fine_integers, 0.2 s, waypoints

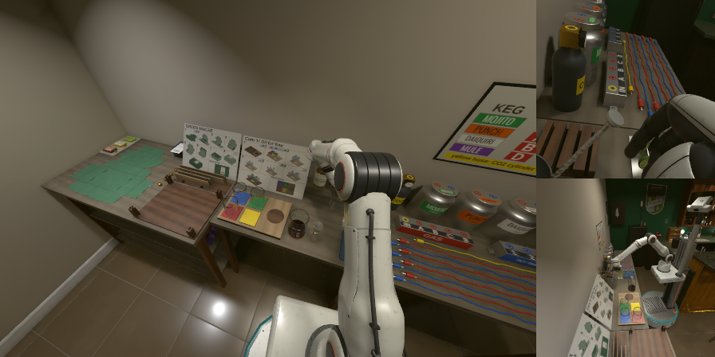R 713 -48 144, 30 -16 -94, -44 -90 1, 59, tips 21 11 177, 21 121 178, 9 62 105, -14 57 94, -30 56 84. Base. Camera 22 176 817, 70 17 -69, 24 -97 0
71313,-4825,14387,29339,-6839,5087,5897,2134,1130,17681,2135,12097,17812,913,6217,10535,-1416,5697,9395,-3018,5553,8414,0,0,0

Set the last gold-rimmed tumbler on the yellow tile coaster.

71338,-4838,14418,29343,-6842,5091,5931,2139,1122,17677,2139,12049,17810,916,6197,10377,-1424,5705,9388,-2996,5544,8382,-17,-13,-1
